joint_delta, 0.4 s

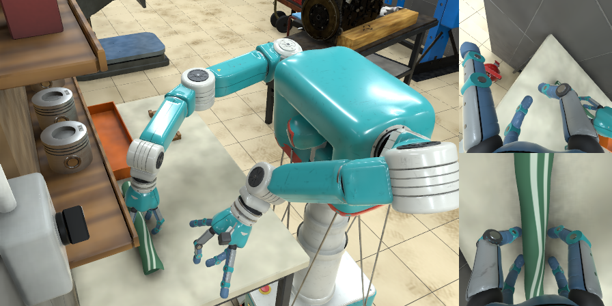R joints 95 10 -80 44 86 -79 -82, 596 9 18, 17 -1 -99, -70 70 -13, 63, tips 0 -37 124, 34 0 123, 0 40 123, -33 0 123. L joints 126 71 -124 129 -122 51 96, 504 255 120, 64 1 -77, 77 0 64, 17, tips 0 15 123, 95 0 109, 0 -16 123, -96 0 109. Torso joints 331. Base. Camera 666 783 814, -30 -74 -60, -93 37 1

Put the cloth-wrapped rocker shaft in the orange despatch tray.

R499498498496498501499484t500510500i492500500m500494500r508500500 L500500500500501500500499t500500500i501500498m500500500r500500500 B500500500
